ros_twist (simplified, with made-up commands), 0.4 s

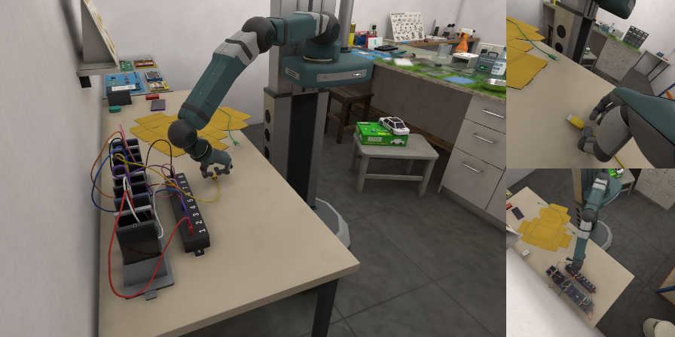R 263 -468 15, -28 -8 -96, -8 100 -6, 6, tips 18 32 106, 18 63 108, 6 43 74. Base. Camera 1105 -653 556, -80 30 -51, 35 94 0

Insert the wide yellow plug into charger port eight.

twist: {linear: {x: -0.002, y: 0.001, z: -0.044}, angular: {x: 0.01, y: -0.01, z: -0.01}}
gripper: {position: 0.006}
thumb: {thumb_x: 0.000, thumb_y: 0.000, thumb_z: 0.000}
index: {index_x: 0.000, index_y: 0.000, index_z: 0.000}
middle: {middle_x: 0.000, middle_y: 0.000, middle_z: 0.000}
cmd_vel: {linear: {x: 0.000, y: 0.000}, angular: {z: 0.000}}
